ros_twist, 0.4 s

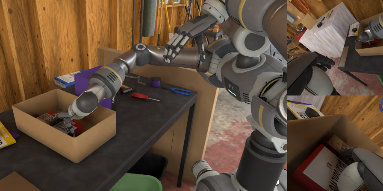R 846 -180 828, 13 -7 -99, 69 -71 14, 81, tips 12 -17 100, 18 99 98, 3 97 101, -11 97 98, -24 94 81. L 490 88 1205, 0 0 -100, -100 0 0, 81, tips 13 10 103, 18 -89 104, 3 -90 105, -11 -90 102, -24 -88 86. Camera 726 610 1366, -22 -87 -44, -97 22 6

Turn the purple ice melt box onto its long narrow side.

right_twist: {linear: {x: -0.018, y: -0.027, z: 0.175}, angular: {x: 0.10, y: -0.08, z: 0.00}}
right_gripper: {position: 0.081}
right_thumb: {thumb_x: 0.000, thumb_y: -0.011, thumb_z: -0.007}
right_index: {index_x: 0.000, index_y: 0.007, index_z: -0.005}
right_middle: {middle_x: 0.000, middle_y: 0.013, middle_z: -0.007}
right_ring: {ring_x: 0.000, ring_y: 0.012, ring_z: -0.008}
right_little: {little_x: 0.000, little_y: 0.008, little_z: -0.006}
left_twist: {linear: {x: 0.000, y: 0.000, z: 0.000}, angular: {x: 0.00, y: 0.00, z: 0.00}}
left_gripper: {position: 0.081}
left_thumb: {thumb_x: 0.000, thumb_y: 0.000, thumb_z: 0.000}
left_index: {index_x: 0.000, index_y: 0.000, index_z: 0.000}
left_middle: {middle_x: 0.000, middle_y: 0.000, middle_z: 0.000}
left_ring: {ring_x: 0.000, ring_y: 0.000, ring_z: 0.000}
left_little: {little_x: 0.000, little_y: 0.000, little_z: 0.000}
